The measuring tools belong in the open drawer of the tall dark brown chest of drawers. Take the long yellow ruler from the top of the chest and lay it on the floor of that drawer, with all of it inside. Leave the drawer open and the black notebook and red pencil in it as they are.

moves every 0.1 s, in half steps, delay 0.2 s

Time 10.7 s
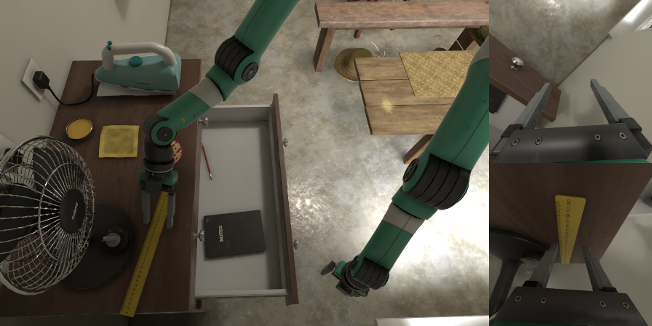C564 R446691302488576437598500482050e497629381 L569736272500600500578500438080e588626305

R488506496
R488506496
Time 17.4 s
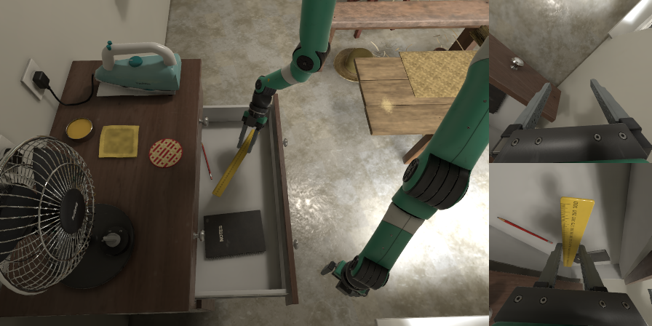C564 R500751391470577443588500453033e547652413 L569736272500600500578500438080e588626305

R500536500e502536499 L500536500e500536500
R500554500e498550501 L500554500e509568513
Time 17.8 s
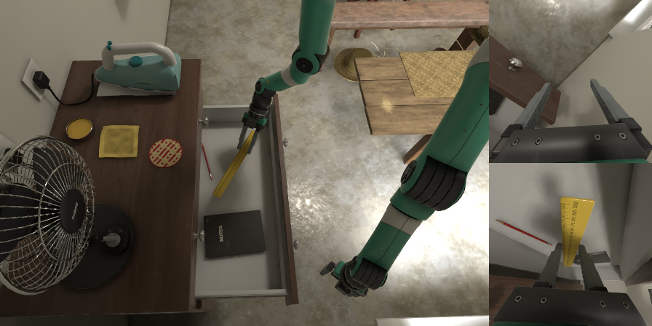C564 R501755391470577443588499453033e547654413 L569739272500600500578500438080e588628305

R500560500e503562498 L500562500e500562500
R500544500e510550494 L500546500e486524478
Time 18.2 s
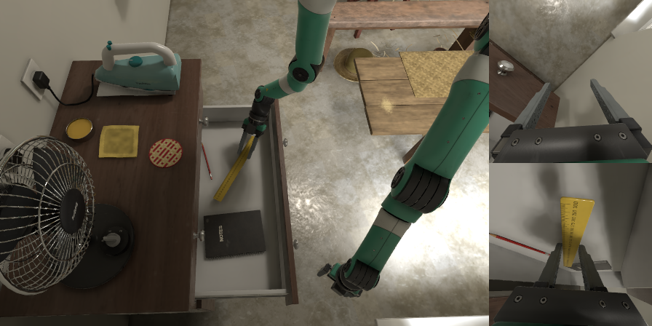C564 R500765391470577443588500453033e546663413 L569749272500600500578500438080e589641308

hold
hold
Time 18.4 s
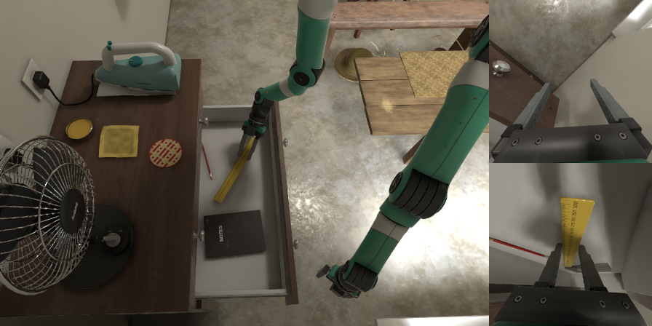C564 R501766391470577443588499453033e547667412 L569751272500600500578500438080e588642306

hold
hold
R498504501
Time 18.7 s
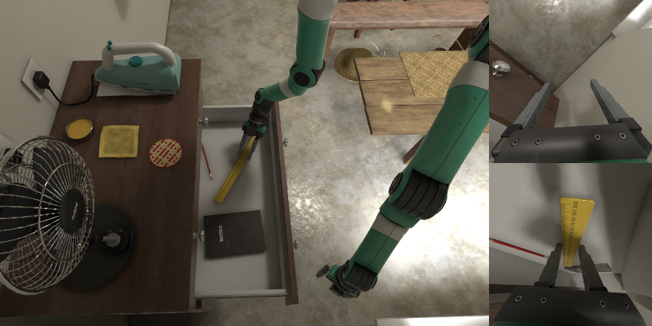C564 R501767391470577443588499453033e547667412 L569751272500600500578500438080e588641305

R497508502501500502500
R497512502
R497514502
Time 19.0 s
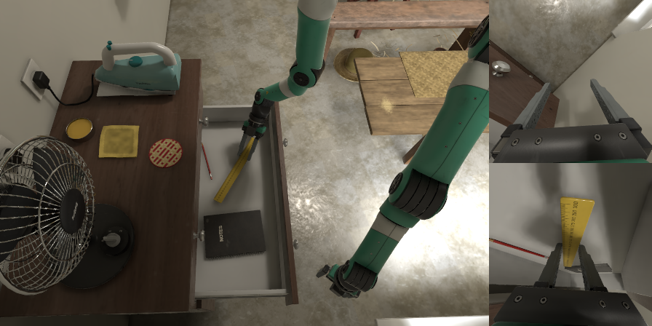C564 R500767391470577443588500453033e547667412 L569751272500600500578500438080e588642305

R497514502
R498512501
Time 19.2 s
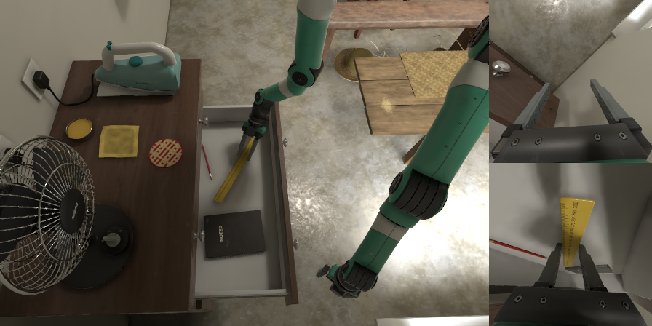C564 R500768391469577443588500453033e546667413 L569751272500600500578500438080e588641305

R500510500
R500510500
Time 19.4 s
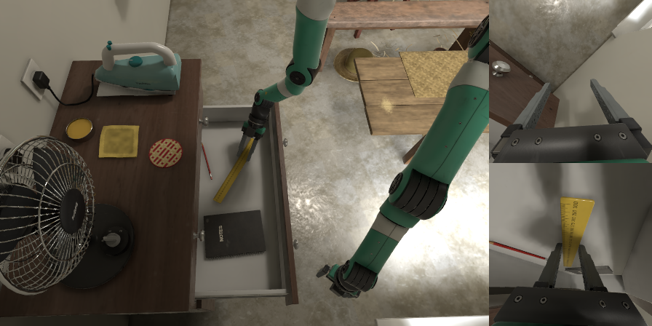C564 R500769391469577444588500452033e544668414 L569751272500600500578500438080e588641305

R500510500
R500500500
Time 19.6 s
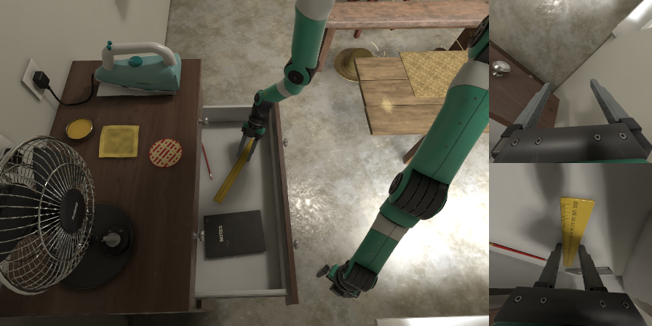C564 R500770391469577444588500453033e543668415 L569751272500600500578500438080e588641305

hold
hold
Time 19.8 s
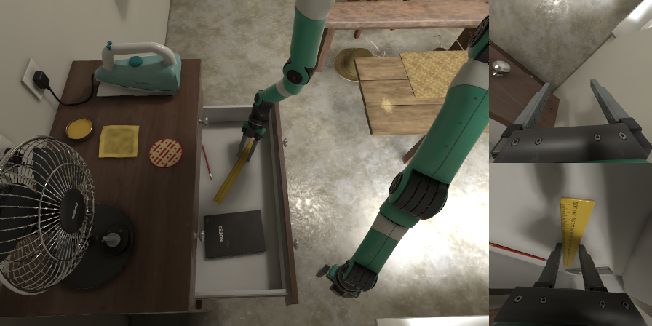C564 R500770391469576443588500453033e542668415 L569751272500600500578500438080e588641305

hold
hold
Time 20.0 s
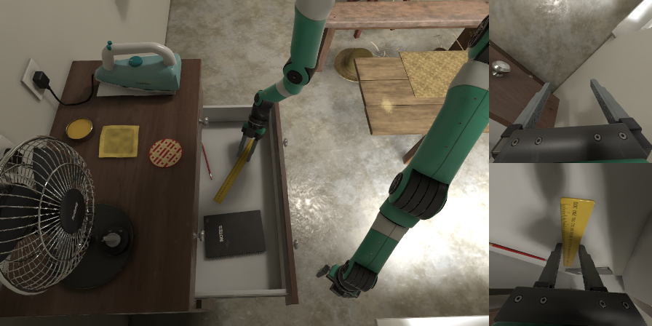C564 R500770391469576443588500453033e543668415 L569751272500600500578500438080e588642305

hold
R500500500500500500511
hold
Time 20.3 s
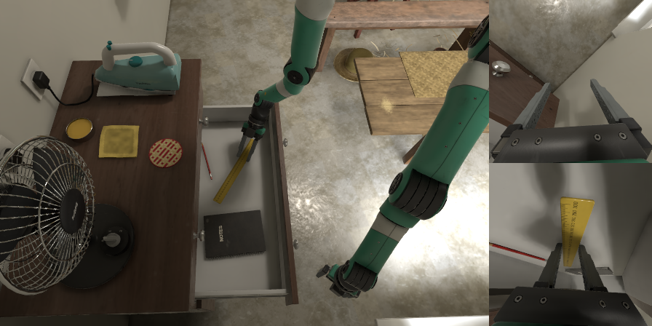C564 R500770391469577443588500453033e543668415 L569751272500600500578500438080e588641305

hold
hold
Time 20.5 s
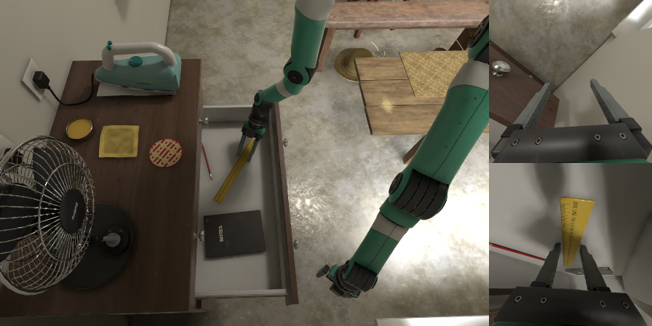C564 R500770391469577443588500453043e543668415 L569751272500600500578500438080e588641305

hold
R500492500
R500480500
R500458500
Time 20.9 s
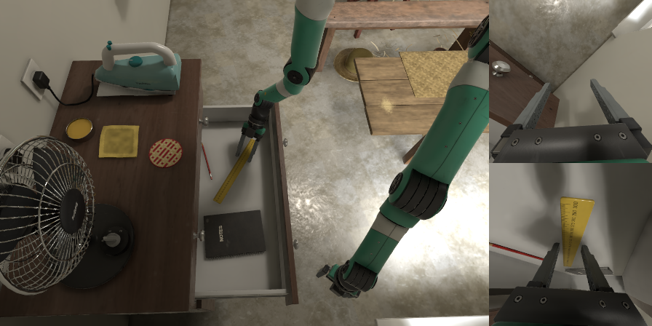C564 R500770391469576443588500453044e543668415 L569751272500600500578500438080e588641305

R502436499500500500536
R500412500
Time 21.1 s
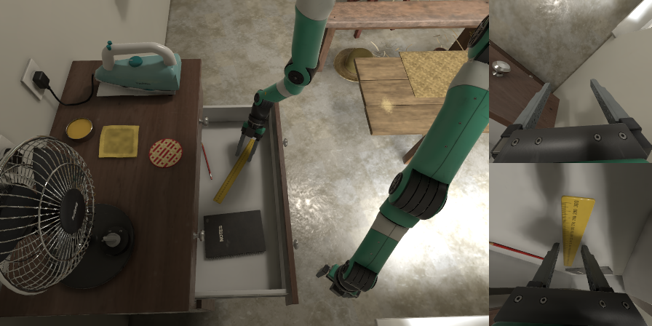C564 R500769391469577443588500453044e544668414 L569751272500600500578500438080e588641305

R502390499
R500376500
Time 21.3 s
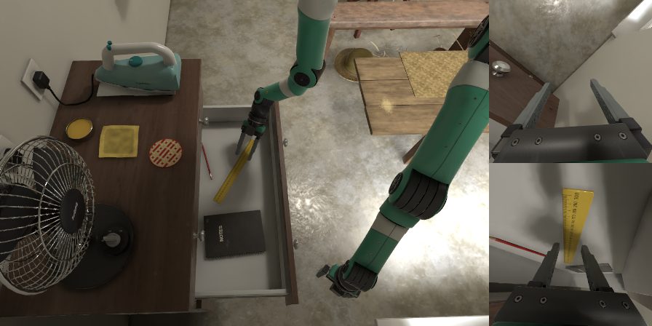C564 R500765391469577444588500453044e549667412 L569751272500600500578500438080e588641305

R502368499
R501372497
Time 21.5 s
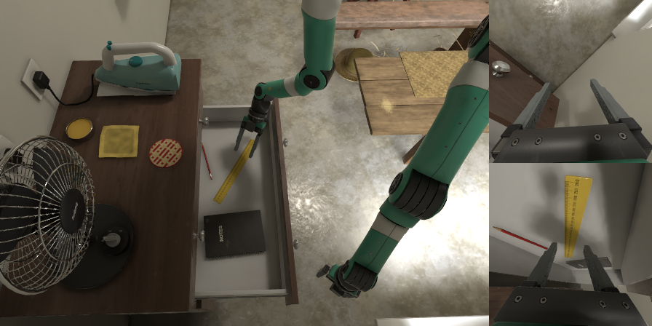C564 R500757392469577444588500453061e556665408 L569751272500600500578500438080e588641305

R501378497
R501396497
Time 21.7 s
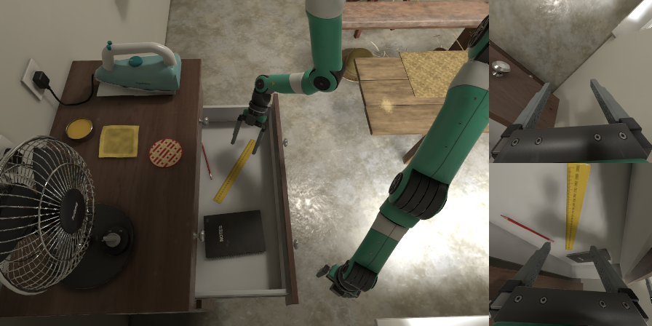C564 R500747392469577444588501452080e562663405 L569751272500600500578500438080e588641305

R499416498
R499444498
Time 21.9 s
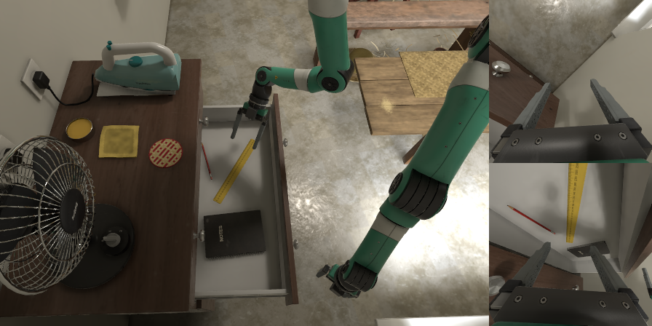C564 R500737392469577444588501452080e566661403 L569751272500600500578500438080e588641305

R499468498
hold
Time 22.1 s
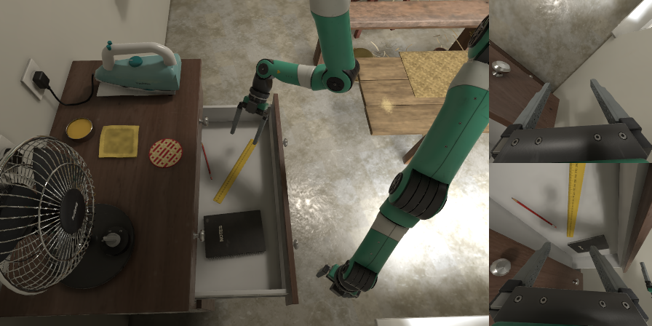C564 R500730392469577444588501452080e569660401 L569751272500600500578500438080e588641305

hold
hold
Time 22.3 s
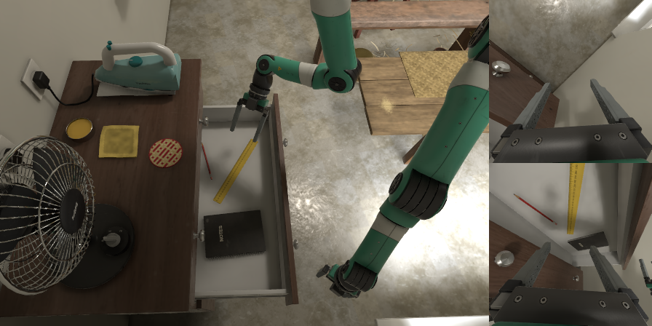C564 R500727391469577444588501452080e569659401 L569751272500600500578500438080e588641305

hold
hold
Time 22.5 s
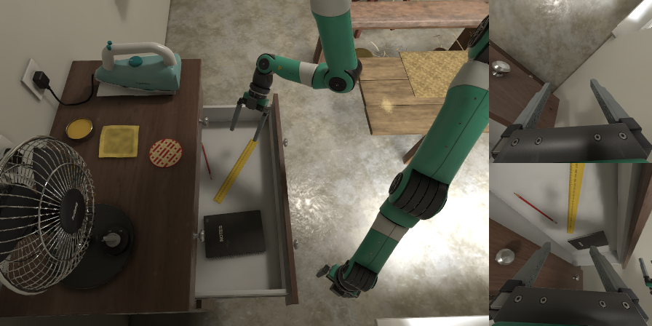C564 R500726391469577444588500452080e569659401 L569751272500600500578500438080e588641305

hold
hold
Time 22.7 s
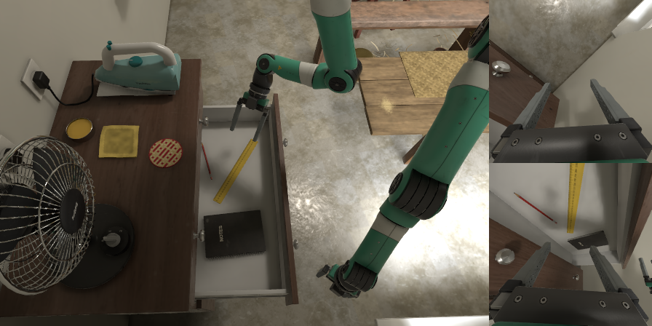C564 R500726391469577444588500452080e569659401 L569751272500600500578500438080e588641305

hold
hold
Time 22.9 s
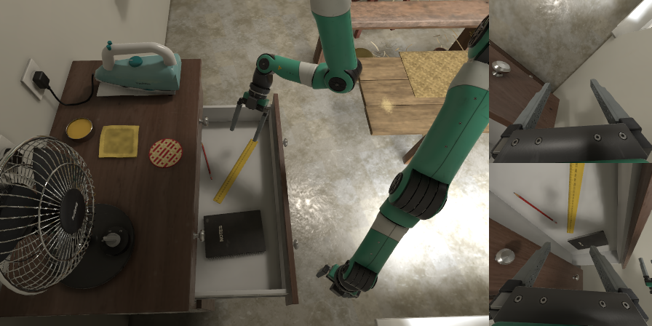C564 R500726391469577443588500452080e569659401 L569751272500600500578500438080e588641305

hold
hold
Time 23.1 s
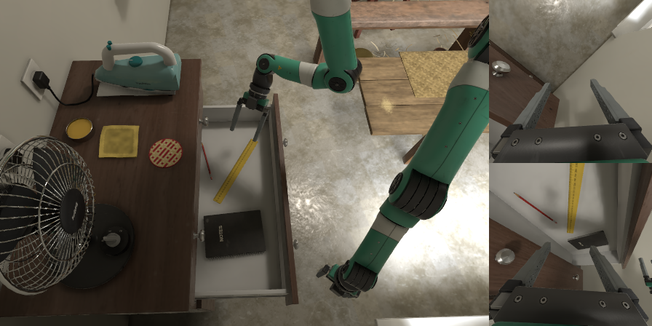C564 R500726391469577443588500453080e569659401 L569751272500600500578500438080e588641305

done
